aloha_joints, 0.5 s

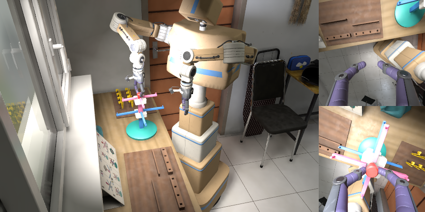R joints 117 32 -124 127 -62 7 -70, 316 -240 298, 1 0 -100, -35 -94 -1, 24, tips 0 -20 145, 0 21 146. L joints 115 12 -108 106 -71 19 -133, 356 119 349, 0 -1 -100, -72 -69 0, 27, tips 0 22 146, 0 -22 147. Torso joints 598. Base. Camera 1355 735 1177, -65 -51 -57, -62 79 -1
[2.001, 0.206, -1.882, 1.844, -1.241, 0.333, -2.313, 0.22, 0.000, 0.022, 0.146, 0.000, -0.022, 0.147, 2.041, 0.561, -2.157, 2.213, -1.081, 0.114, -1.216, 0.19, 0.000, -0.020, 0.145, 0.000, 0.021, 0.146, 0.598, 0.000, 0.000, 0.000]

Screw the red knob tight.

[2.000, 0.206, -1.882, 1.846, -1.240, 0.331, -2.312, 0.22, 0.000, 0.022, 0.146, 0.000, -0.022, 0.147, 2.002, 0.589, -2.098, 2.220, -1.136, 0.104, -0.117, 0.07, 0.000, 0.012, 0.129, 0.000, -0.025, 0.118, 0.598, 0.000, 0.000, 0.000]
